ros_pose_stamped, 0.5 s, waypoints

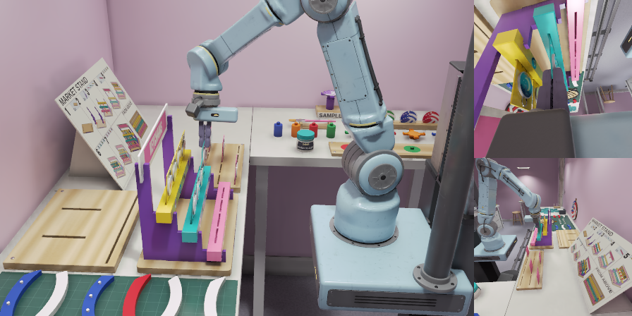R 458 -42 1006, 3 26 -97, -100 -1 -4, 1. Base. Camera 308 1057 1498, 6 -90 -44, -100 -6 0
pose: {position: {x: 0.4576, y: -0.0418, z: 1.0064}, orientation: {x: -0.706, y: 0.696, z: 0.081, w: 0.105}}
gripper: {position: 0.0008}
base: {forward: 0.0000, left: 0.0000, turn_left: 0.000}

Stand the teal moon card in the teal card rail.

pose: {position: {x: 0.4575, y: -0.0415, z: 0.9933}, orientation: {x: -0.706, y: 0.696, z: 0.080, w: 0.105}}
gripper: {position: 0.0000}
base: {forward: 0.0000, left: 0.0001, turn_left: 0.000}
